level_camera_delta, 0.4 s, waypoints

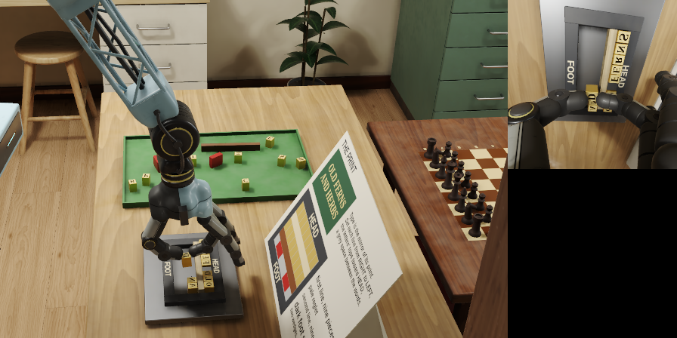R -98 957 1162, 7 100 2, 98 -7 19, 10, tips 0 -18 158, 30 97 176, 0 15 160, -30 95 176. Camera 1030, 2 55 84, 100 -3 0

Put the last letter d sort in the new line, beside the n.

R503504489499506499490t500506497i500500500m500492496r500500500
